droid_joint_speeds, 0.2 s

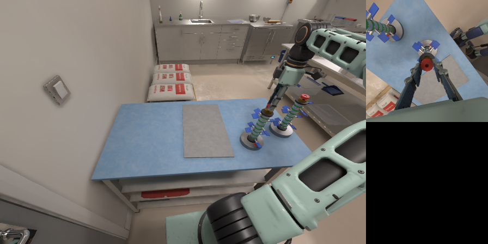R joints 82 50 78 75 -49 91 -69, 444 -365 291, 1 -1 -100, -85 53 -1, 34. Torso joints 341. Base. Camera 1 123 680, 70 -10 -71, -15 -99 0

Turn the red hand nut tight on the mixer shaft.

[-0.07, -0.22, -0.35, -0.01, 0.33, -0.17, 2.04, 0.82, -0.003, 0.000, 0.000, 0.00]
